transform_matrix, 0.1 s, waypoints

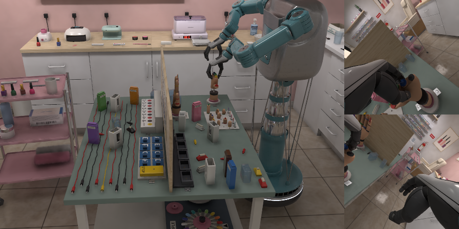R 377 -246 204, 0 0 -100, 100 -1 0, 58, tips 15 10 124, 21 83 125, 4 83 125. L 406 -14 168, 3 2 -100, -100 -2 -4, 24, tips 14 -25 124, 21 -64 126, 4 -64 125. Base. Camera 765 1960 921, -5 -89 -45, -100 5 0
right matrix: 0.009 1.000 0.003 0.377 1.000 -0.009 -0.004 -0.246 -0.004 0.003 -1.000 0.204; gripper: 0.058; thumb: 0.015 0.010 0.124; index: 0.021 0.083 0.125; middle: 0.004 0.083 0.125
left matrix: 0.025 -0.999 0.035 0.406 -1.000 -0.024 0.019 -0.014 -0.018 -0.035 -0.999 0.168; gripper: 0.024; thumb: 0.014 -0.025 0.124; index: 0.021 -0.064 0.126; middle: 0.004 -0.064 0.125
base: 0.000 0.000 0.000

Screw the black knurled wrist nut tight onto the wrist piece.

right matrix: 0.003 1.000 0.003 0.377 1.000 -0.003 -0.005 -0.246 -0.005 0.003 -1.000 0.204
left matrix: 0.034 -0.999 0.022 0.405 -0.999 -0.033 0.010 -0.014 -0.009 -0.022 -1.000 0.161; gripper: 0.010; thumb: 0.016 -0.049 0.116; index: 0.020 -0.051 0.121; middle: 0.004 -0.054 0.121
